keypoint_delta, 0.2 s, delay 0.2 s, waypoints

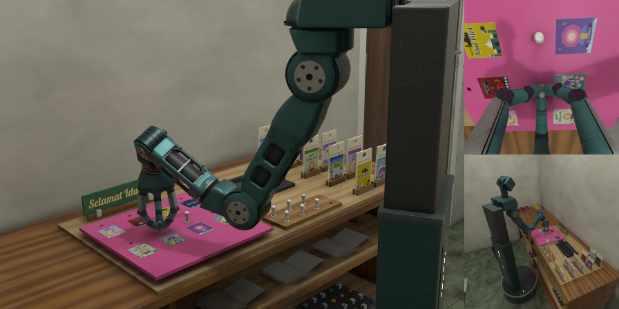R -209 611 1366, 1 100 1, 15 1 -99, 8, tips 0 -12 151, 11 6 151, -11 6 151. Base. Camera 676, -1 30 95, 100 4 0

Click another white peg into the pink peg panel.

R503493502497500508499499487t500493500i506504500m494504500
